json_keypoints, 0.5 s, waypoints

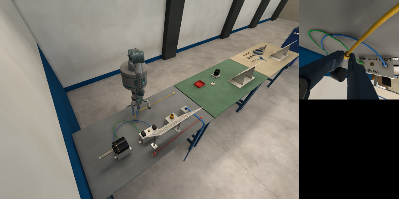R 580 -267 86, 57 -54 -62, 69 73 0, 15. Base. Camera 1365 -582 1196, -59 36 -72, 50 86 2
{"arm": {"points": [512.2, -202.7, 160.7, 568.4, -279.9, 85.8, 592.5, -254.3, 85.8]}, "base": [0.0, 0.0, 0.000]}

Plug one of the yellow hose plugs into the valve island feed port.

{"arm": {"points": [562.7, -241.7, 155.2, 652.4, -270.6, 80.2, 656.5, -250.5, 80.3]}, "base": [-0.1, 0.1, 0.000]}
